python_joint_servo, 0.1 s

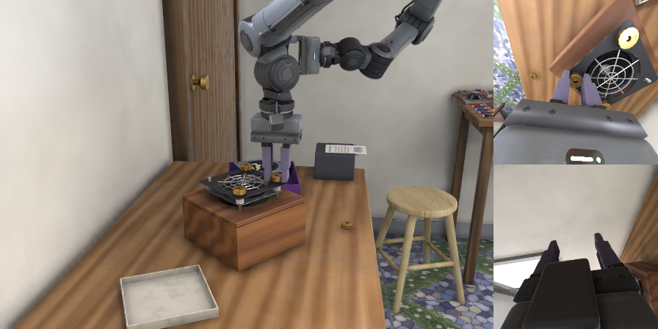R joints 20 43 -74 116 51 -18 117, 505 -99 345, 95 33 0, 0 0 -100, 70. L joints 68 49 -99 100 -67 -18 49, 416 272 154, 0 0 -100, 100 2 0, 25. Torso joints 608. Base. Camera 219 1211 508, 25 -91 -33, -97 -26 -2
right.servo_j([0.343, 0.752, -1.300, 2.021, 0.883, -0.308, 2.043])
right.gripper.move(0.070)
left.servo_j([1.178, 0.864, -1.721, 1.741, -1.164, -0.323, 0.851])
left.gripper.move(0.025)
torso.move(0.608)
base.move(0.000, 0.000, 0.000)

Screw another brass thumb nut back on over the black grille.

right.servo_j([0.343, 0.753, -1.300, 2.021, 0.883, -0.307, 2.045])
left.servo_j([1.217, 0.856, -1.777, 1.744, -1.137, -0.307, 0.386])
left.gripper.move(0.000)
